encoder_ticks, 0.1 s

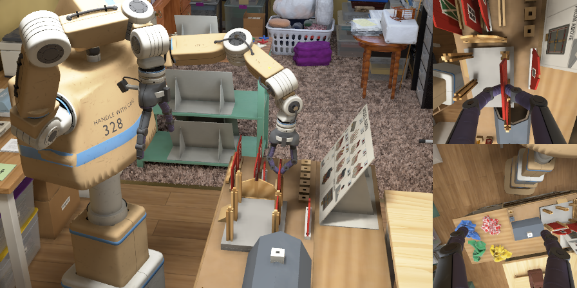R joints 158 18 -126 93 -84 61 57, 336 -234 535, 0 0 -100, 0 100 0, 126, tips 0 -74 146, 0 74 147. L joints 101 21 -126 63 -67 26 -32, 475 296 202, -7 -2 -100, 96 26 -7, 0, tips 0 6 145, 0 -9 146. Torso joints 620. Base. Camera 983 -1337 1181, -36 81 -46, 92 40 -1
3843,2254,615,3110,1087,2744,2695,126,0,-74,146,0,74,147,3196,2286,620,2770,1281,2343,1688,0,0,6,145,0,-9,146,620,0,0,2048

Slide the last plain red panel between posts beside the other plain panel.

3843,2254,616,3111,1087,2744,2695,126,0,-74,146,0,74,147,3157,2280,616,2748,1309,2326,1687,0,0,-15,132,0,24,125,620,0,0,2048
